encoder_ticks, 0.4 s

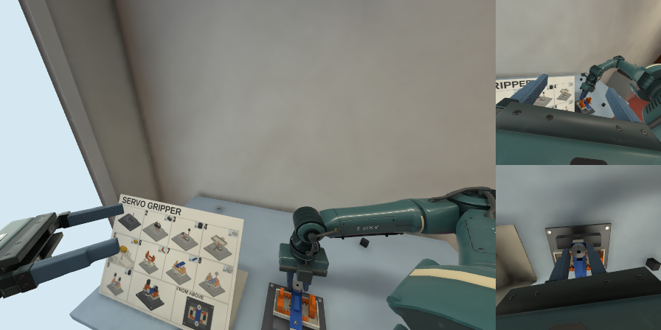R joints 85 81 -103 134 -103 78 92, 301 -303 884, 0 0 -100, -59 -81 0, 32. L joints 38 38 -20 121 -70 57 -25, 400 49 1164, 9 -99 -7, -99 -9 12, 110. Torso joints 394. Base. Camera 111 -44 1359, 81 -44 -39, -48 -88 0
3019,2965,875,3577,875,2936,3089,32,2476,2480,1818,3430,1249,2696,1762,110,394,0,0,2048

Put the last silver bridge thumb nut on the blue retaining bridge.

3013,2965,882,3574,878,2938,2915,32,2476,2480,1818,3429,1249,2696,1761,110,394,0,0,2048
